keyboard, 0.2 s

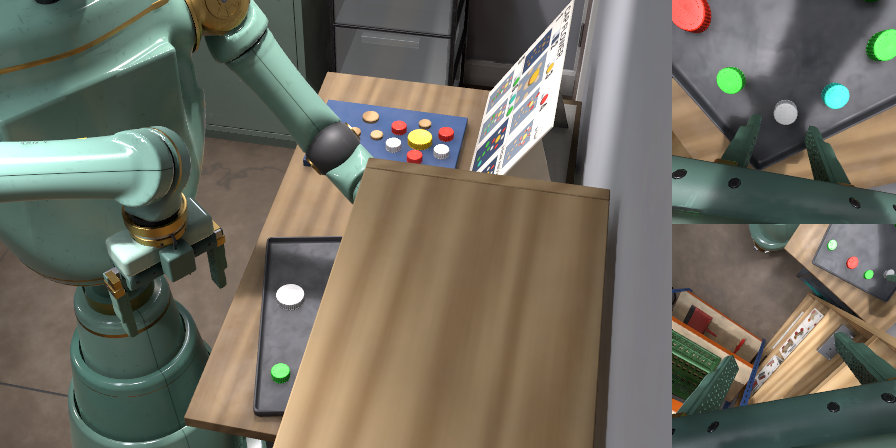R -215 870 771, 0 100 0, 80 0 61, 110. L 124 1284 1022, -1 100 -1, 71 1 71, 51. Base. Camera 1348, -2 70 72, 100 3 0

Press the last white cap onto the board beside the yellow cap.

-
